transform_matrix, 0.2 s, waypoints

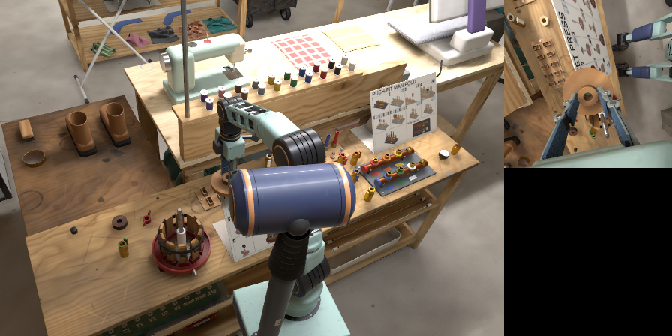R 454 74 332, 0 -1 -100, -99 -14 0, 43. Base. Camera -443 394 1378, 63 -28 -72, -33 -94 8
matrix: 0.137 -0.991 -0.003 0.454 -0.991 -0.137 -0.008 0.074 0.007 0.004 -1.000 0.332; gripper: 0.043
base: 0.000 0.000 0.000

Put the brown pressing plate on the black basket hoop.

matrix: 0.145 -0.989 0.001 0.439 -0.989 -0.145 0.000 0.135 0.000 -0.001 -1.000 0.331; gripper: 0.032
